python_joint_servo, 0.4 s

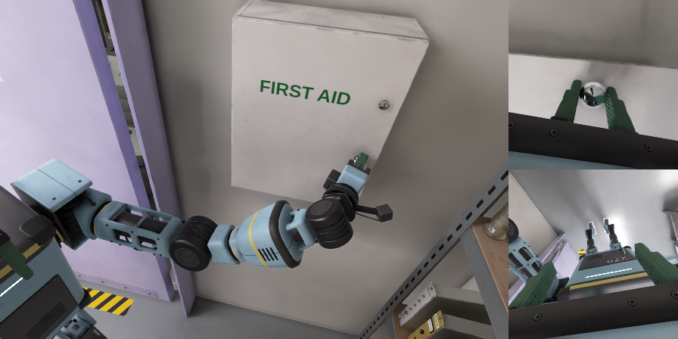R joints 163 1 -95 59 -33 115 -111, 299 15 1476, 0 0 -100, 0 -100 0, 110. L joints 97 12 11 42 93 74 135, 604 623 1384, 3 100 -5, -13 -4 -99, 34. Torso joints 499. Camera 618 48 1823, -33 66 -68, 87 49 6
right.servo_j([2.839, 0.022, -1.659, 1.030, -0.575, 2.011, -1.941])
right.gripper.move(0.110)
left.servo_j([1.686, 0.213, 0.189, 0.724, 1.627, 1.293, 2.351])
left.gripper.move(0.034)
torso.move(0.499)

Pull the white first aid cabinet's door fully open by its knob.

right.servo_j([2.839, 0.020, -1.658, 1.028, -0.575, 2.011, -1.941])
left.servo_j([1.608, 0.097, 0.167, 0.881, 1.590, 1.350, 2.286])
left.gripper.move(0.000)
